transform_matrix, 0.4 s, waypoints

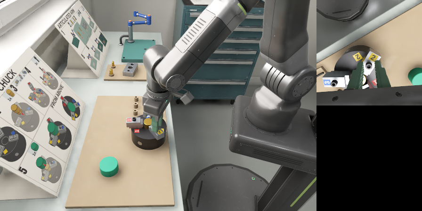R 416 204 112, 0 0 -100, 7 100 0, 21. Base. Camera 275 678 602, 22 -74 -64, -95 -31 4
matrix: -0.998 0.070 0.002 0.416 0.070 0.998 0.003 0.204 -0.002 0.003 -1.000 0.112; gripper: 0.021
base: 0.000 0.000 0.000

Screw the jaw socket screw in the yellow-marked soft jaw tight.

matrix: -0.689 -0.725 -0.002 0.416 -0.725 0.689 0.003 0.204 0.000 0.003 -1.000 0.112
